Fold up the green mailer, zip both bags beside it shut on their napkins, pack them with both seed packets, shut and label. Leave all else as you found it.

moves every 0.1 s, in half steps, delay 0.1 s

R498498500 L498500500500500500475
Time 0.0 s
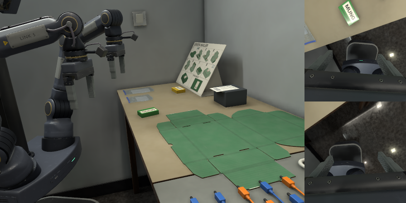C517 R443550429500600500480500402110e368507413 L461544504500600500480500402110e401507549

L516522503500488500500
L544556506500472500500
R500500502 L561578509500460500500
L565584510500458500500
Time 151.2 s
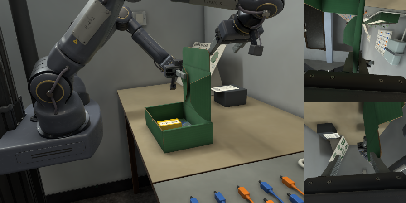C517 R553520441482556581402500478072e489470404 L530544470522507403597501522009e466484547

R445500510
R444510496
R447522492500500502500
R453536491499500504500
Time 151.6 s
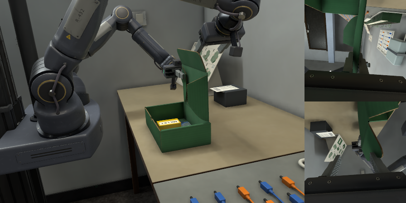C517 R542521443483556581402500479071e480462404 L529544470520507402598499520010e466484547

R463550493496500511500
R478558496494500523500e529520518
R490562500492500533500
R500560502491498537500
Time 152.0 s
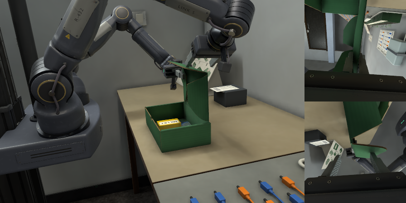C517 R536531442476555580403487479072e480462404 L530544470520507402598500520010e466484547

R502548498493498529500
R500528498495500513500
hold
hold
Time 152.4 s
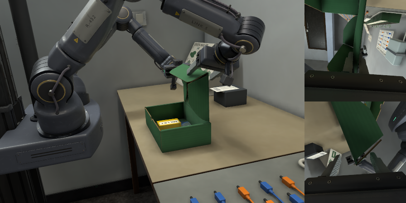C517 R536538442466553578407470480072e489469407 L530544470521507402598500521010e466484547

hold
R494502497497500508470
R489504496495500515500
R487506495497500518500
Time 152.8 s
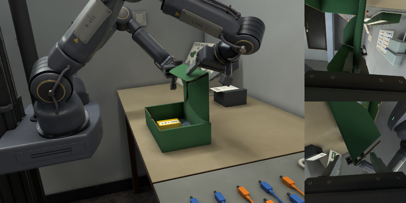C517 R536538442464552577408466480072e489470407 L530544470521507402598500521009e466484547

R485506495497500516500 L498498500500496498500
R475506493501500496500 L482500497505498485500
R461510491505500474500 L469502494507500471500
R455512492505500464500 L463506493508500467500
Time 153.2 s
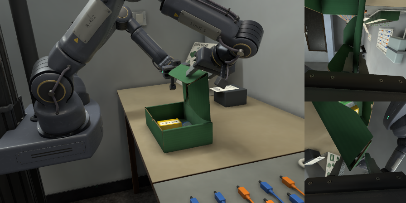C517 R531539441463551577409463480046e488469407 L528545470523507403597492522009e465483547

R455516492505500464496 L465508493507500465500
R457518492507500465500 L465512493507498465500
R459520492507500465500 L467514494507498465500
R461522493506500467500 L469516494506500467500
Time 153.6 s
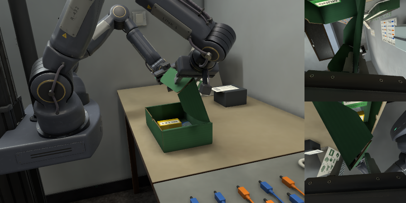C517 R522543439478555580403490480046e477460402 L520547468524506403591465521009e463483551

R461526493507500465500 L469520494506500467500
R463528493504498466500 L469522494506498467500
R465528493504498466500 L470524495506498467500
R467530494506498467500 L472524495506500467500
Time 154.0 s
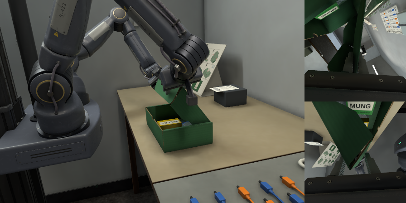C517 R515548437493555583404518480046e469456396 L513551467526506404578441517009e462485554

R469532494508498465500 L472526495504500466500
R472532495506500467500 L476528496504498466500
R472536495507500465500 L476530496504498466500
R476536496507498465500 L478532496504498466500e515536509
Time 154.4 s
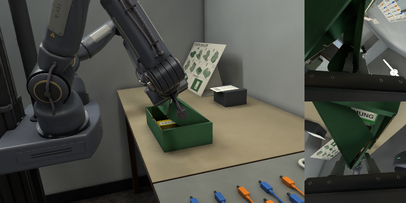C517 R509555436507550586412544482045e468456392 L508557466527504404560421513009e463490557

R478538496507498465500 L480534496504498466500
R482540497507500465500e546536484 L482534497504500466500
R484538497506500469500e548542484 L486532497503500470500
R492524499504500480500 L490520498499500482500
